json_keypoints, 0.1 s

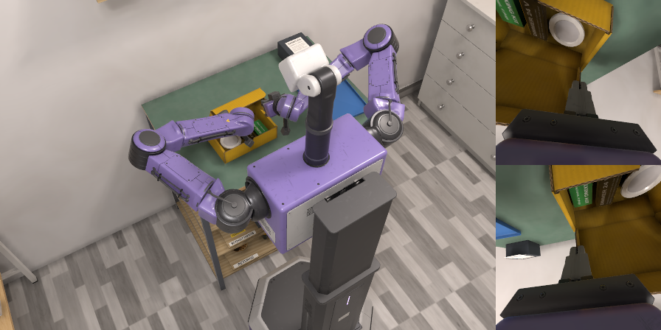R 515 -128 147, 80 1 -60, 2 100 3, 2. L 513 68 154, 70 9 -71, -15 99 -3, 2. Base. Camera -555 497 1475, 53 -26 -81, -51 -86 -6
{"right": {"points": [418.6, -129.3, 219.2, 514.5, -139.5, 146.9, 514.8, -117.4, 147.6]}, "left": {"points": [429.2, 57.1, 239.1, 511.8, 78.7, 154.1, 515.2, 56.9, 154.7]}, "base": [0.0, 0.0, 0.000]}

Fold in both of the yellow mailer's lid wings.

{"right": {"points": [393.1, -131.9, 176.4, 500.5, -140.5, 122.8, 500.7, -120.5, 123.7]}, "left": {"points": [397.6, 54.7, 202.4, 495.6, 76.6, 136.0, 498.5, 56.8, 136.8]}}
